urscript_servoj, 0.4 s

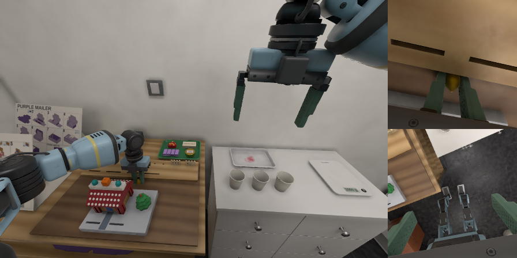R joints 127 18 -72 85 -69 115 -105, 426 -73 441, 0 0 -100, 0 -100 0, 110. L joints 85 48 -84 76 85 -86 37, 504 354 24, -17 -2 -99, 15 -99 -1, 21. Torso joints 486. Base. Camera 142 19 579, 82 18 -54, 21 -98 0
servoj([2.2196, 0.3186, -1.2554, 1.4850, -1.2073, 2.0125, -1.8313]) # right
rq_move(0) # right
servoj([1.4865, 0.8306, -1.4637, 1.3296, 1.4781, -1.5091, 0.6405]) # left
rq_move(207) # left
set_torso([0.486])
set_base([0.000, 0.000, 0.0000])

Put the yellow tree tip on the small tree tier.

servoj([2.2195, 0.3194, -1.2551, 1.4864, -1.2069, 2.0125, -1.8305]) # right
servoj([1.5062, 0.8422, -1.4525, 1.3627, 1.4853, -1.5390, 0.6607]) # left
rq_move(224) # left
set_base([0.000, 0.000, -0.0001])
